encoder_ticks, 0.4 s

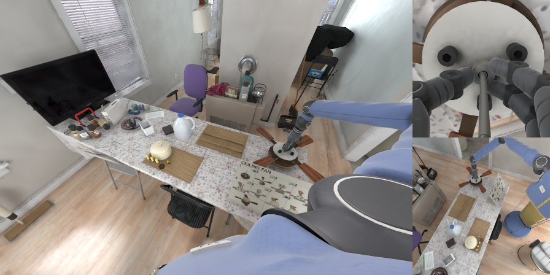R joints 61 85 -90 82 -62 1 162, 514 -859 880, -1 0 -100, 26 -97 0, 16, tips 0 -20 176, 15 18 178, -15 19 178. Torso joints 882. Base. Head -23 46. Camera 127 -42 1699, 64 -27 -72, -39 -92 -1
2741,3016,1029,2982,1345,2061,3893,16,0,-20,176,15,18,178,-15,19,178,882,0,0,2048,1788,2569

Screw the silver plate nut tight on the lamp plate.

2734,3015,1028,2978,1354,2065,3592,1,0,-16,175,15,16,177,-15,16,177,882,0,0,2048,1789,2569
